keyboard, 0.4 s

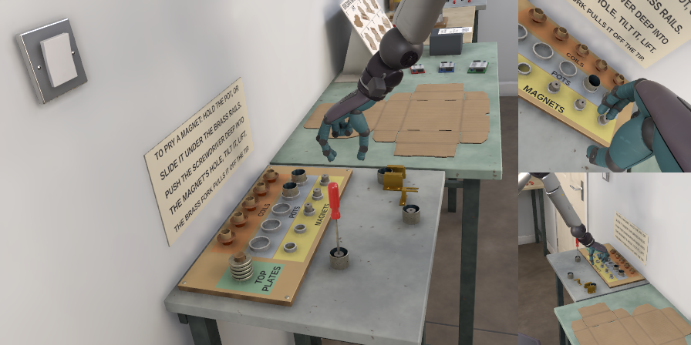R 110 459 956, 1 100 0, -93 1 36, 44, tips 15 18 125, 24 76 125, 6 76 125, -10 40 66, -22 40 59. Base. Camera 554, -7 44 89, 99 15 0

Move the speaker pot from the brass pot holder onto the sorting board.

> d18 f19 w10 e1
